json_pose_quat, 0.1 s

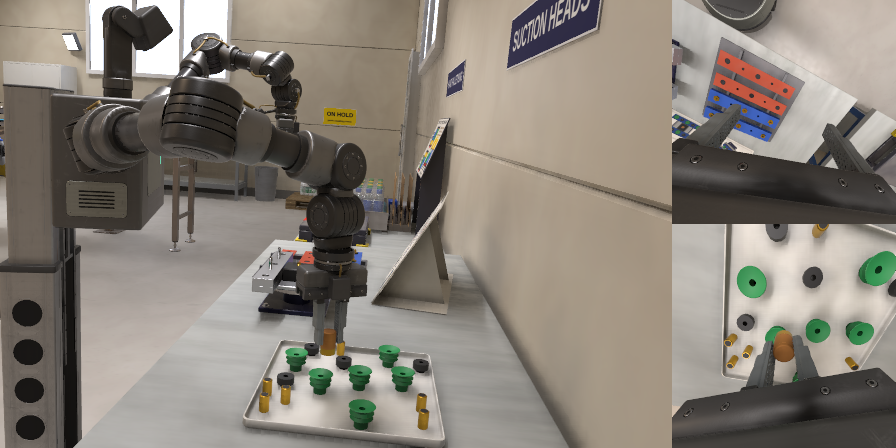R 487 -485 92, 1 0 -100, 98 22 1, 24. L 462 432 325, 0 0 -100, 0 100 0, 110. Base. Camera 328 -1397 450, 17 97 -18, 98 -16 7
{"right": {"position": [0.487, -0.485, 0.092], "rotation": [0.005, 0.626, 0.780, 0.003], "gripper": 0.024}, "left": {"position": [0.462, 0.432, 0.325], "rotation": [0.000, 0.000, 1.000, 0.000], "gripper": 0.110}, "base": [0.000, 0.000, 0.000]}

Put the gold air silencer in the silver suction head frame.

{"right": {"position": [0.488, -0.418, 0.102], "rotation": [0.000, 0.559, 0.829, 0.002], "gripper": 0.000}, "left": {"position": [0.462, 0.433, 0.325]}}
